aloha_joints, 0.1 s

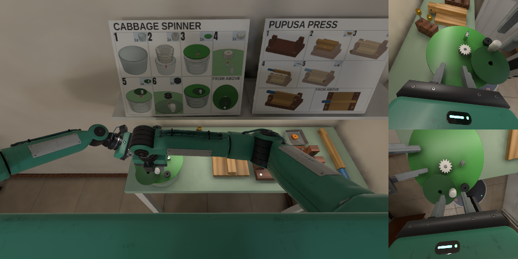R joints 52 -1 -85 94 51 -97 93, 397 151 1062, 1 1 -100, -2 -100 -1, 40. L joints 46 57 -82 93 120 -43 -87, 496 223 1004, -1 -75 -66, -100 1 0, 40. Torso joints 922. Base. Head 0 54. Camera 127 3 1703, 58 0 -81, 0 -100 0
[0.803, 1.002, -1.435, 1.631, 2.096, -0.745, -1.516, 0.37, 0.900, -0.022, -1.483, 1.649, 0.889, -1.694, 1.615, 0.37, 0.922, 0.000, 0.000, 0.000, -0.002, 0.950]

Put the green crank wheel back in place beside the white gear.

[0.804, 0.998, -1.443, 1.627, 2.084, -0.741, -1.508, 0.37, 0.880, -0.024, -1.502, 1.616, 0.860, -1.663, 1.609, 0.37, 0.922, 0.000, 0.000, 0.000, -0.003, 0.950]
